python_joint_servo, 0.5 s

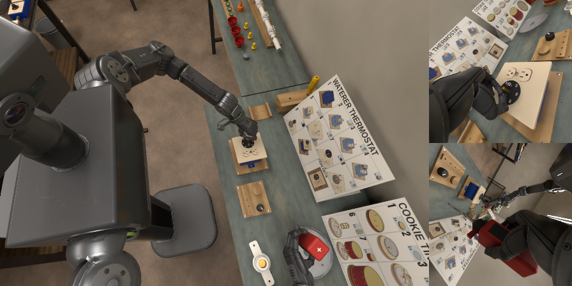R joints 52 73 -80 97 -7 46 -14, 494 -229 292, 79 56 -26, -58 82 0, 35, tips 20 11 104, 17 61 106, 2 58 106, -10 56 102, -24 83 88. L joints 26 53 -61 102 43 -32 15, 457 178 99, 2 -9 -100, -81 58 -7, 0, tips 14 -29 91, 16 -45 92, 6 -37 57, -8 -35 51, -17 -33 47. Torso joints 940. Base. Camera 286 -184 953, 3 40 -92, 98 -20 -6
right.servo_j([0.902, 1.272, -1.397, 1.695, -0.124, 0.800, -0.252])
right.gripper.move(0.035)
right.move_thumb(0.020, 0.011, 0.104)
right.move_index(0.017, 0.061, 0.106)
right.move_middle(0.002, 0.058, 0.106)
right.move_ring(-0.010, 0.056, 0.102)
right.move_little(-0.024, 0.083, 0.088)
left.servo_j([0.455, 0.926, -1.065, 1.781, 0.750, -0.561, 0.268])
left.gripper.move(0.000)
left.move_thumb(0.014, -0.029, 0.091)
left.move_index(0.016, -0.045, 0.092)
left.move_middle(0.006, -0.037, 0.057)
left.move_ring(-0.008, -0.035, 0.051)
left.move_little(-0.017, -0.033, 0.047)
torso.move(0.940)
base.move(0.000, 0.000, 0.000)

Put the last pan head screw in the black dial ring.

right.servo_j([0.903, 1.274, -1.397, 1.698, -0.125, 0.799, -0.250])
right.gripper.move(0.021)
right.move_thumb(0.015, 0.038, 0.098)
right.move_index(0.017, 0.049, 0.104)
right.move_middle(0.003, 0.048, 0.103)
right.move_ring(-0.011, 0.052, 0.101)
left.gripper.move(0.008)
left.move_thumb(0.014, -0.022, 0.091)
left.move_index(0.015, -0.054, 0.091)
left.move_middle(0.006, -0.037, 0.059)
left.move_ring(-0.008, -0.035, 0.053)
left.move_little(-0.017, -0.034, 0.047)
